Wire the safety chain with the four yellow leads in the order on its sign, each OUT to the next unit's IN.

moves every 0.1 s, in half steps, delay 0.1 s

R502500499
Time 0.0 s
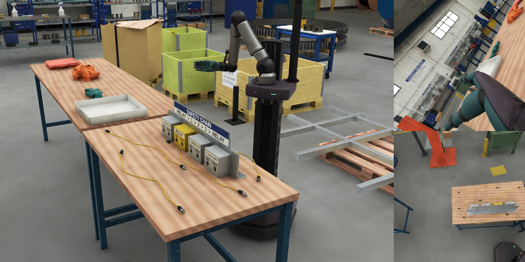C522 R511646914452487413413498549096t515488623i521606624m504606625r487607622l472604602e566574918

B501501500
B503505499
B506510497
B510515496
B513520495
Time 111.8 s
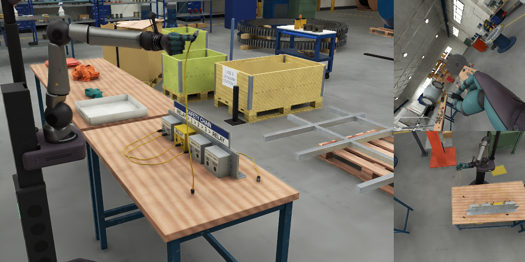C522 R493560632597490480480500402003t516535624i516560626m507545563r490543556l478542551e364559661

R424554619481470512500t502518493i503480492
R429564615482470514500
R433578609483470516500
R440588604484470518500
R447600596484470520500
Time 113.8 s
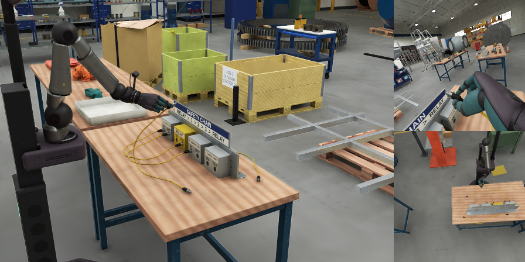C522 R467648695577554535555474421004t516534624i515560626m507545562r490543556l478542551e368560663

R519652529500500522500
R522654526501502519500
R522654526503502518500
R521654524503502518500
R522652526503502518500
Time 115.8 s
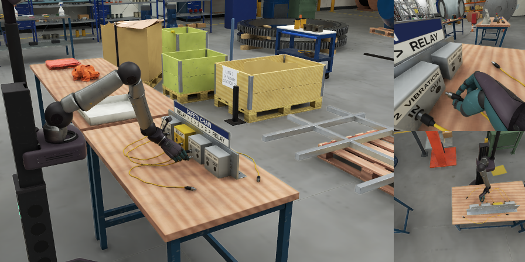C522 R485719711551578536557500418004t515534624i516560625m507545562r490543556l478542551e427603675

hold
hold
R499498498
R501498497
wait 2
R510498502
R519496509
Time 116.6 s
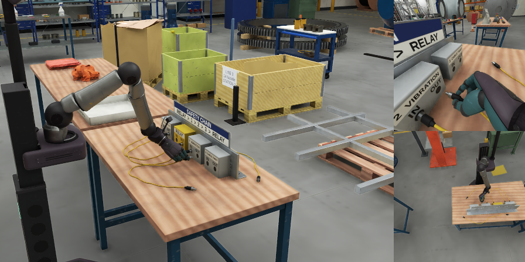C522 R486719711551578536557500418004t516534624i516560626m507545562r490543556l478542551e427603675

R527496512
R529496516
R525498513
R517498510
R511498506
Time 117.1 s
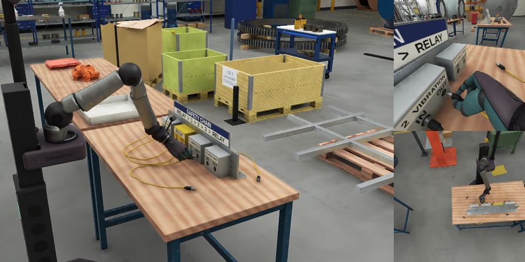C522 R490718714551578536557500418004t516534624i516560626m507545562r490543556l478542551e428604676

R508498503
R505498502
R505498502
hold
hold
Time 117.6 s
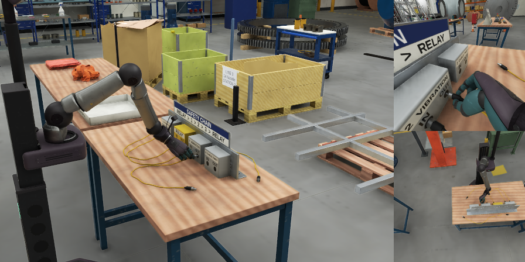C522 R492718714551578536557500418004t515534624i516560626m507545562r490543556l478542551e428605676

Rt502510497i502489496
Rt502512497i502487496
Rt502514496i502485495
Rt503516495i503484494
Rt503517494i503482493
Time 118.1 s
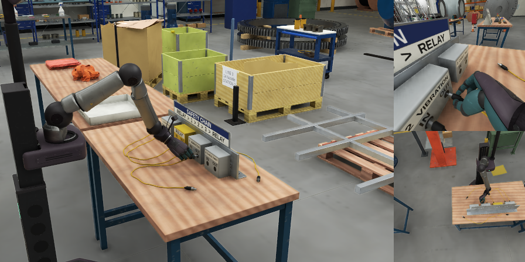C522 R492718715551578536557500418003t515534624i516559626m507545562r490543556l478542551e428605676

Rt503518493i504481492
hold
hold
hold
hold
Rt503520492i501478490
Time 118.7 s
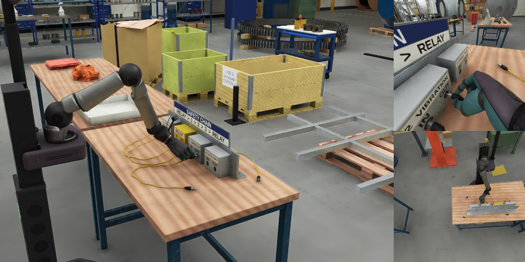C522 R492718714551578536557500418002t515535623i519559626m507545562r490543556l478542551e428605676

R502498506t504523491i502475489
R507498512i502475488
R512498519t504524490
R516498522i505476489
R520498526
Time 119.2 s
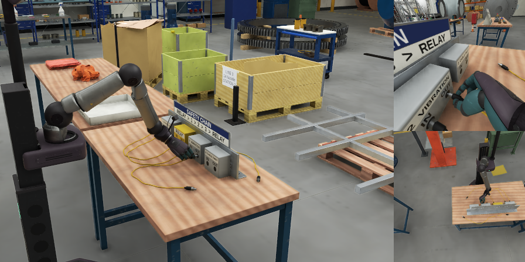C522 R493718715551578536557500418002t515535624i516559625m507545562r490543556l478542551e428605677

R518498523
hold
R511498517t504523491i505474489
R511500517502498499500
hold
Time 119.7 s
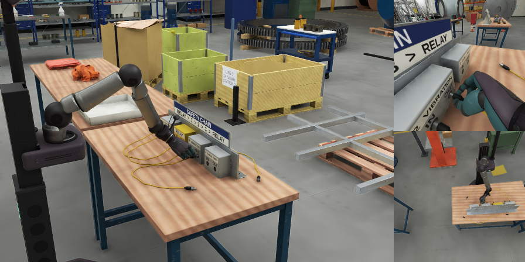C522 R494718716551578535556500417002t513536623i516560625m507545562r490543556l478542551e428606678

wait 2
R507500510
R503500503
R498500496
R496500491
hold
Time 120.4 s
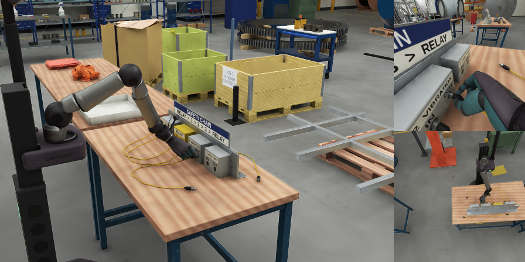C522 R494718716551578536557500418002t514536623i516560625m507545562r490543556l478542551e428606678

R496498495
Rt503524490i505475489
R497498497
Rt501517494i503482493
Rt500510497i502489497
Ri502489496
hold
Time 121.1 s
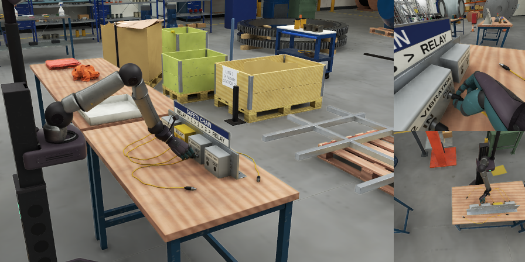C522 R494718716551578536557501418003t515534624i516559626m507545562r490543556l478542551e428605677

Rt500513496i502488496
Rt500516494i502485494
Rt500513496i502488496
Rt500504499i501496499
Rt500498500i500501500
Rt500496500i500503500
Rt499495500i499505500
Rt499484500i499517500m500499505r500499502l501498503
Rt500485500m500499504r500498506l500499503
Rt500489500m499499509r500499504l501498505
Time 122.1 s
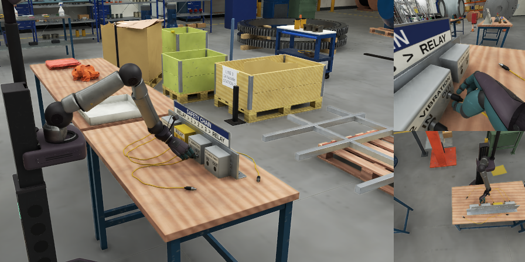C522 R493718715551578536557501418014t515527624i515567626m507545564r490543557l478542551e428605677

Rl500499503
Rm500500506r500500502
Rm500500503l500500502
Rr500500502
Rr500500502
Rr500500502l500500502
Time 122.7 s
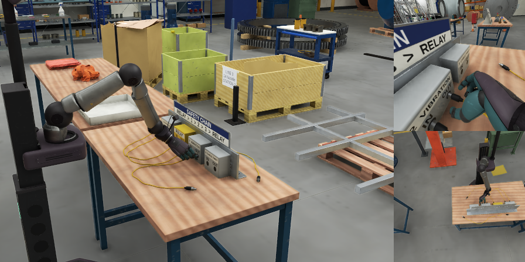C522 R493718715551578536557501418030t515515624i515578626m506543574r490541563l478540557e428605677

R497498497r500500502
R489486494500504500500
R479472485500510500500r500499501l501500501
R462450471501520497500r500499501l501499501e477460488
R448436450501530497500e469446483
R445436428501540497500e469446478
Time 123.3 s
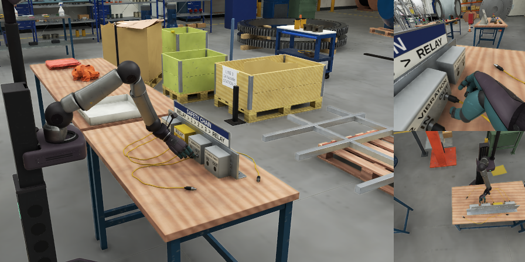C522 R490714713553578533552501415030t515515624i515578626m506543574r490540566l479539560e427602676

R449448406501546497500
R461470388501552497500
R473488375501554497500
R481500367500554496500
R485506363500554496500
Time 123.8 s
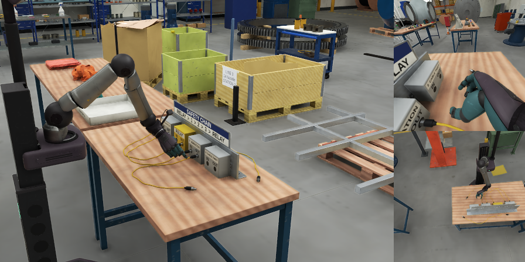C522 R483706694563576516524501403030t515515624i515578626m506543574r490540566l479539560e422594672

R487510362502554495500
R490512363503554497500
R490516368503554497500
R491522376501552497500e516524456
R490528395501546497500
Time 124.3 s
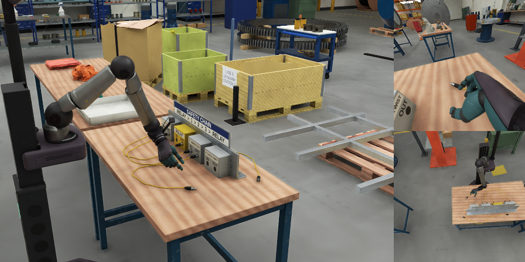C522 R481708667566575494489502401030t515515624i515578626m506543574r490540566l479539560e423595665

R492534421501540497500
R496534450499530498500
R496532471499520498500
R496526486500512500500
R498518494
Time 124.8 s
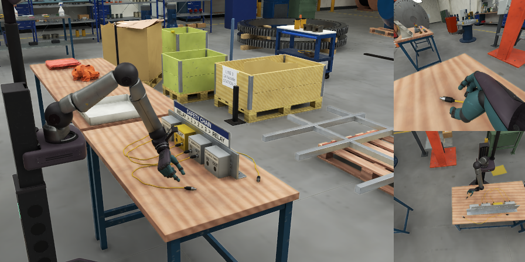C522 R480715654564574480467502406030t515515624i515578626m506543574r490540566l479539560e427601660

R499512498500504500500
R498508501
hold
hold
R499500498
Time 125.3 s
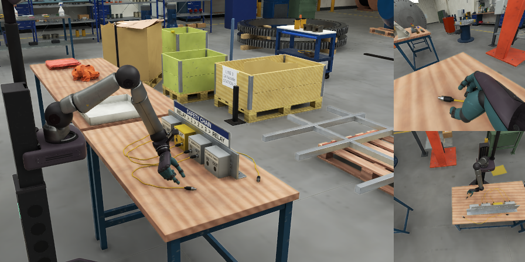C522 R480717654564574478465502406030t515515624i515578626m506543574r490540566l479539560e428603660

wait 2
R509506492500496500500t500505500i500495500
R521516487500490500500
R534528479500486500500t500505500i500495500
R540538477500482500500t500504500i500494500
R536542478t500504500i500494500
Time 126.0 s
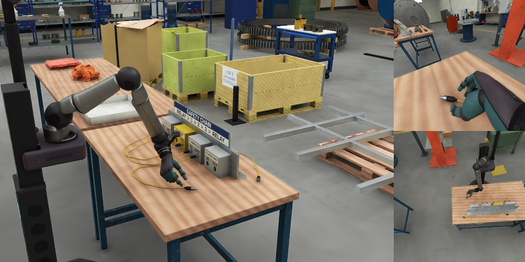C522 R484720652565574481469502405023t515520624i515573626m506543574r490540566l479539560e429605660

R528540484501490497500t500504500i500494500
R516530491t500504500i500494500
R507516495t500504500i500494500
R501506497500498500500t500505500i500494500
Rt500505500i500494500
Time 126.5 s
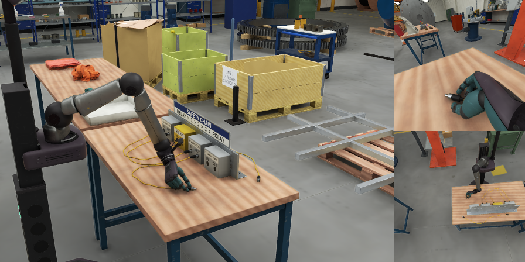C522 R488726650566573485475503403012t515526624i515564626m506543574r490540566l479539560e432611659

Rt500505500i501493500
Rt500505500i501493500
Rt500505500i501493500
Rt500505499i500493498l500500499
Rt501512496i502486494m500500497r500500498l500500498
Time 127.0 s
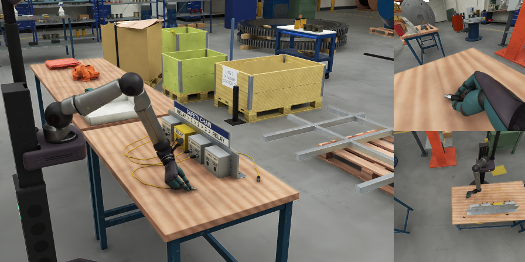C522 R488726649566573485475503403005t515531625i516558627m506543574r490540566l479539560e432611659

Rt502520493i504480491r500500497l501500497
Rt502521492i504480491m500500497r500500497
Rt502522492i502479491m500500497r500500497l501501497
Rt502515496i496485494m500500497r500500497
Rt504516495i496483493m500500497r500500497l500500498
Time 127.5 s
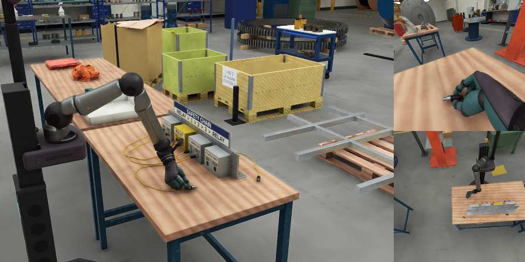C522 R489726650566573485475503403002t514533624i521556626m506543570r490540562l479539556e432611659

Rt505518494i501480492m500500497r500500497l500500498
Rt504521493i502478491m500500497l500500498
Rt503515496i499484494m500500497r500501497l500501498
Rt503509498i495489496m500500497l500501498
R497490499500498500500t504509497m500501498
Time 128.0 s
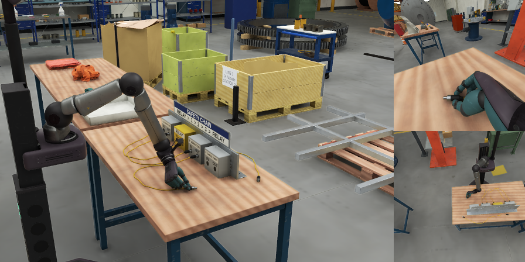C522 R488726650566574485475503403003t515532624i519557627m506543565r490541558l479540553e432611659

R497476499500494500500t504512496i501487495r499501499l500501499
R499452507498484501500t503515495i503486494m500501499l500501499
R498426520498474501500t501511497i502490496r500501499
R497418545498462501500t500511497r500502499
R495426571499454503500
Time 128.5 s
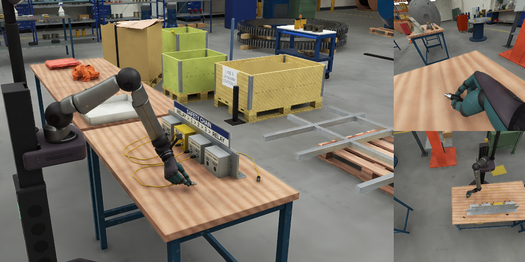C522 R488719651567574490483502401004t518532624i517557626m506545563r490542556l478541551e429605658

R496446599499450503500t500510497
R499466620497448503500e482470529
R504486628496446502500e494490533
R514502626496448502500
R525518611498452501500
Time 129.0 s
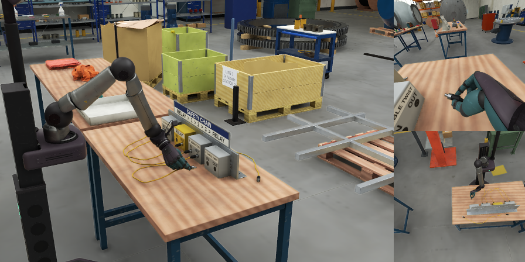C522 R489711672565575511516500401004t517532624i516557626m506545563r490543556l478541551e423596662

R536530589498458501500
R540534563500466500500
R536532539500476500500t500512497i502487496
R527524523500484500500t500514496i502485495
R518516512500490500500t499510497i501489496
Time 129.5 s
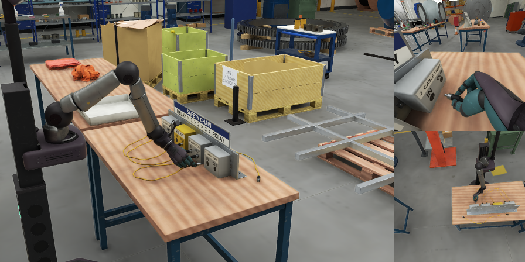C522 R495716687560576526539500408004t517532624i516557626m506545563r490543556l478541551e427601666

R514510507500494500500
R508506503500496500500
R505504502
R503500501500498500500
hold
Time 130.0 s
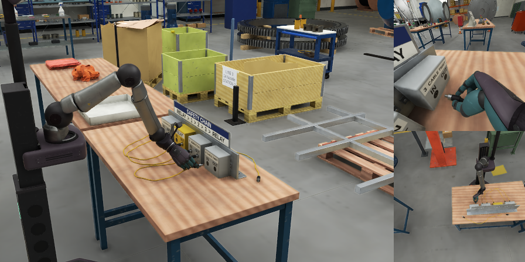C522 R497718689559576528543500410005t516531624i516557626m506545563r490543556l478541551e428603667

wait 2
R508498503
R517498510
R526500515
R529500518
R526500515
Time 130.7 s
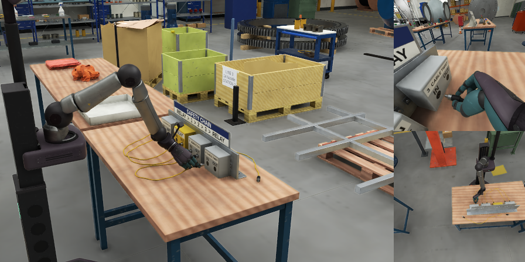C522 R500718690559576528543500410005t516531624i516557626m506545563r490543556l478541551e429604667

R520498511
R514498507
R509498505
hold
R503498503t502512497i502488496
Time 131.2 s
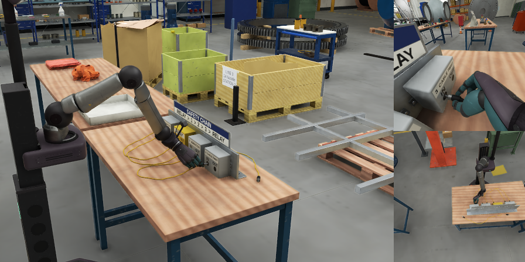C522 R504719692559576528543500410005t515531624i516557626m506545563r490543556l478541551e429606669

R503498503t502514496i502486495
R503498503t503516495i503484494
Rt503517495i503482494
Rt504519494i504480492
Rt504521493i504478491
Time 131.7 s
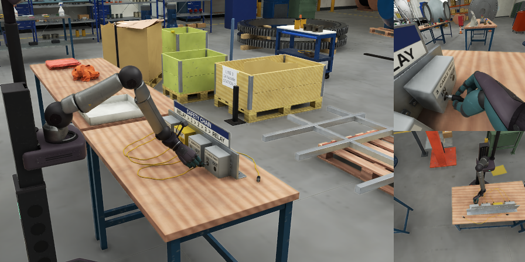C522 R504719692559576528543500410004t514532624i516557626m506545563r490543556l478541551e429606669

hold
hold
Rt505520493
hold
hold
